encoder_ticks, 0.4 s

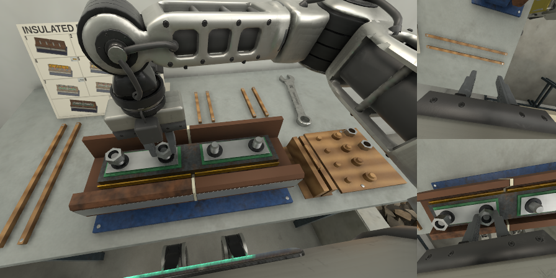R joints 93 5 -84 105 -85 95 96, 312 58 165, 0 0 -100, 8 -100 0, 29. L joints 117 94 -93 114 -81 112 -68, 302 440 231, -1 0 -100, -100 0 1, 44. Torso joints 377. Base. Head -8 53. Camera 114 -10 442, 60 -8 -79, -14 -99 0
3106,2102,1088,3248,1076,3128,3145,29,3376,3121,987,3349,1121,3326,1272,44,377,0,0,2048,1957,2647

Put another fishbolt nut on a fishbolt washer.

3103,2105,1085,3250,1073,3127,3145,42,3376,3121,987,3349,1121,3326,1272,44,377,0,0,2048,1956,2647
